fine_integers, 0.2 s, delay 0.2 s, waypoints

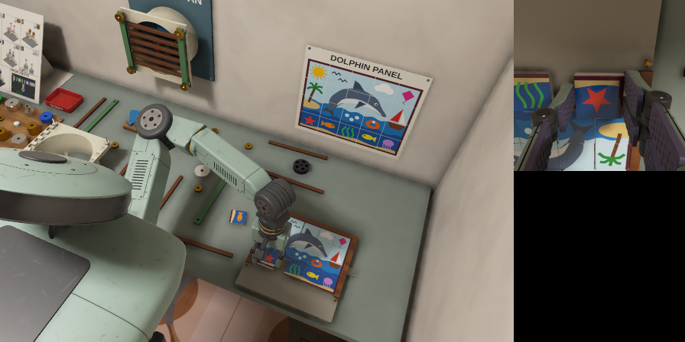R 453 -249 50, 0 0 -100, 0 100 0, 44. Base. Camera -91 -403 1040, 61 23 -76, 39 -92 4
45270,-24860,5050,19,-31396,7,4416,0,0,0

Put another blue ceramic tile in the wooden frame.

45369,-24982,3859,-132,-31418,7,3943,29,-12,-2
